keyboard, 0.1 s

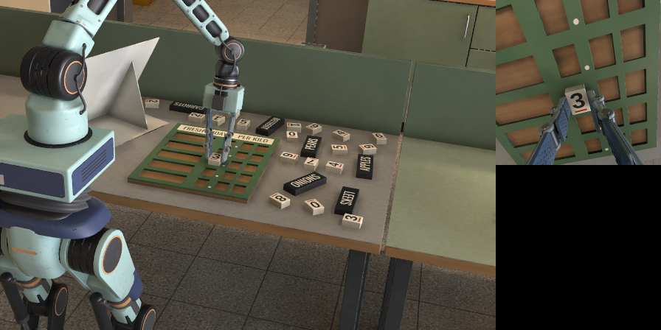R -38 806 1678, -7 98 -16, 97 3 -25, 31. Base. Camera 850, 3 45 89, 100 -6 0

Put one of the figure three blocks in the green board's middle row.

> a1 f2 w1 k1 x31
